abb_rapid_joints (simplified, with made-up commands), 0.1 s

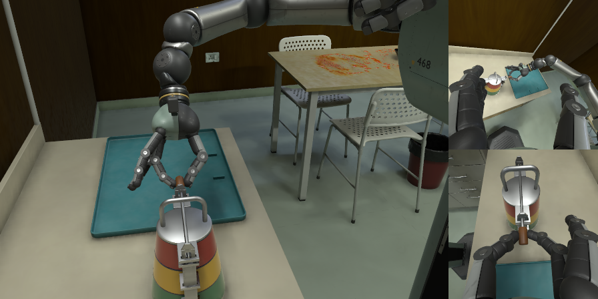R joints 84 43 -87 90 -50 21 148, 616 -66 166, 10 70 -70, 99 -11 4, 10, tips 0 -15 144, 23 77 145, 0 13 146, -23 87 141. L joints 117 72 -51 144 -67 16 -103, 412 131 531, 66 -62 -42, -50 -79 37, 126, tips 0 76 145, 23 -74 147, 0 -74 147, -23 -74 147. Torso joints 772. Base. Camera 700 544 565, -24 -84 -48, -96 27 0
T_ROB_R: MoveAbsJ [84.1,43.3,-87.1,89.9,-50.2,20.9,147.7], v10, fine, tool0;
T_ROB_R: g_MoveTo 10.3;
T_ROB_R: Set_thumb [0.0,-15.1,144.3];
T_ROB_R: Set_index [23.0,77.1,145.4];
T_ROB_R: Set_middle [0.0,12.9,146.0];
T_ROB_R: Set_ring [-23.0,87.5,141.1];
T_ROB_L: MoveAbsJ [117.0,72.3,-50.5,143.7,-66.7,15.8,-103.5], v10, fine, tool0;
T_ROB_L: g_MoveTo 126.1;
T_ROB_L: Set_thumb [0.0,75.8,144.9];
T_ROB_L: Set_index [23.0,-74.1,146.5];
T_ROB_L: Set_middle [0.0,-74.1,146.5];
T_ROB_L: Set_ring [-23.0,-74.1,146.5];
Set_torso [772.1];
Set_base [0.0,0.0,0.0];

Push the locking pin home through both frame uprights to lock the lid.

T_ROB_R: MoveAbsJ [83.9,42.4,-86.8,89.8,-50.1,20.2,148.2], v60, fine, tool0;
T_ROB_R: g_MoveTo 0.0;
T_ROB_R: Set_thumb [0.0,-4.5,140.0];
T_ROB_R: Set_index [23.0,76.9,145.4];
T_ROB_R: Set_middle [0.0,-3.7,138.7];
T_ROB_R: Set_ring [-23.0,88.1,139.9];
